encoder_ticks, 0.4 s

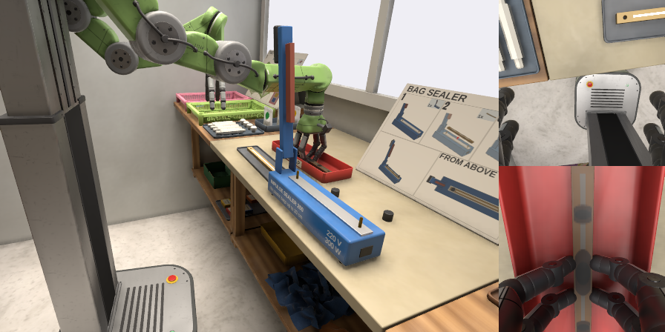R joints -18 37 24 25 147 104 -27, 622 -19 18, 0 0 -100, -98 -21 0, 11, tips 19 -12 146, 18 15 146, -18 14 146, -18 -13 146. L joints -2 -63 96 85 107 163 -161, 341 187 169, 0 0 -100, 0 -100 0, 126, tips 18 74 147, 18 -74 147, -18 -74 147, -18 74 147. Torso joints 723. Base. Camera 212 -887 381, 22 89 -39, 97 -22 3
1840,2470,2322,2337,3722,3235,1746,11,19,-12,146,18,15,146,-18,14,146,-18,-13,146,2020,1334,3135,3015,3265,3899,221,126,18,74,147,18,-74,147,-18,-74,147,-18,74,147,723,0,0,2048

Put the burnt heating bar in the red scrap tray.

1840,2471,2320,2336,3723,3234,1747,15,19,-15,146,18,17,147,-18,17,146,-18,-15,147,2020,1335,3136,3015,3265,3899,221,126,18,74,147,18,-74,147,-18,-74,147,-18,74,147,723,0,0,2048
